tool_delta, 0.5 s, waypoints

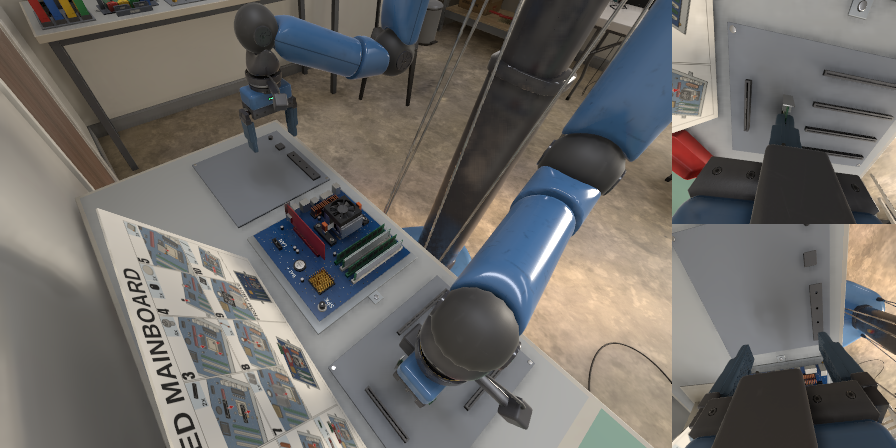R -134 429 595, 0 100 0, 79 0 62, 94. L 138 504 100, 0 100 0, 78 0 62, 0. Base. Camera 556, 2 78 62, 100 -3 0

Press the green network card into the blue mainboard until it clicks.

L508499465500500500499 B500500500
